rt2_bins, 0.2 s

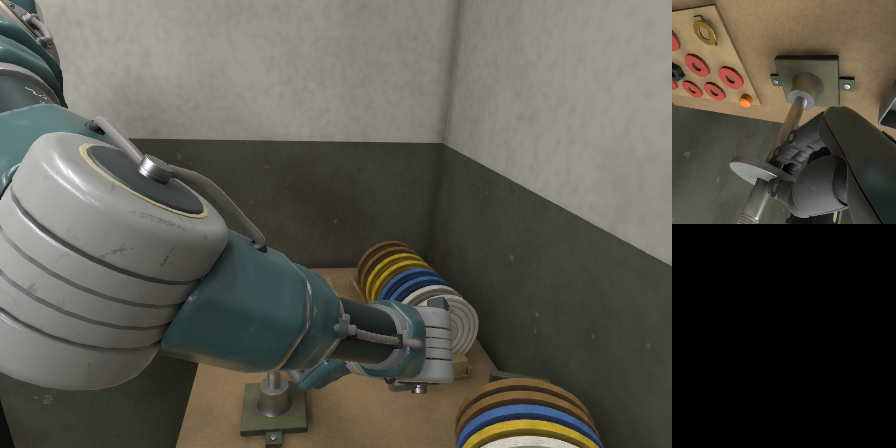R 348 -247 178, -32 94 13, -5 12 -99, 3, tips 15 37 124, 24 55 126, 7 55 125, -10 43 56, -22 42 51. Base. Camera 135 -718 527, 48 80 -36, 86 -50 4

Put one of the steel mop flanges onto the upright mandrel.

0 129 128 100 118 124 127 255 128 128 128 128 128 128 128 128 128 128 128 128 128 128 128 128 128 128
